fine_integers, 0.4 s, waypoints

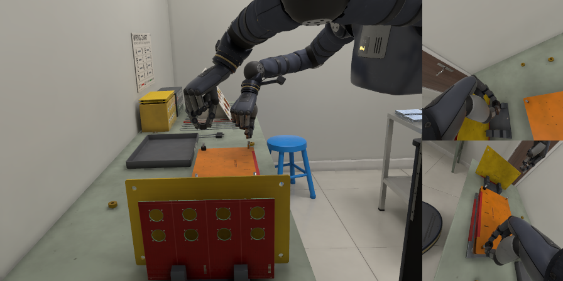R 376 -281 131, 0 0 -100, 52 85 -1, 5, tips 16 31 124, 17 58 125, 6 45 63, -10 43 56, -22 41 51. L 541 30 256, -1 1 -100, -97 -24 1, 4, tips 15 -33 124, 16 -59 126, 7 -45 63, -10 -42 56, -22 -42 51. Base. Camera 571 814 448, -6 -96 -29, -100 8 -5
37618,-28057,13100,-8512,-30210,91,503,1570,3125,12373,1679,5761,12521,606,4494,6267,-997,4282,5586,-2167,4141,5114,54105,2983,25565,24687,-19422,-152,401,1532,-3276,12430,1647,-5865,12559,683,-4490,6284,-972,-4234,5614,-2193,-4169,5097,0,0,0

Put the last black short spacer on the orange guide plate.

37650,-28103,13129,-8529,-30213,49,0,1710,4706,11833,1880,4254,11937,602,4441,6289,-1010,4311,5564,-2127,4141,5114,56540,-2266,18952,25060,-18991,-2,0,1791,-5076,11829,1914,-4132,11860,679,-4410,6327,-1065,-4220,5659,-2159,-4173,5086,6,-2,7
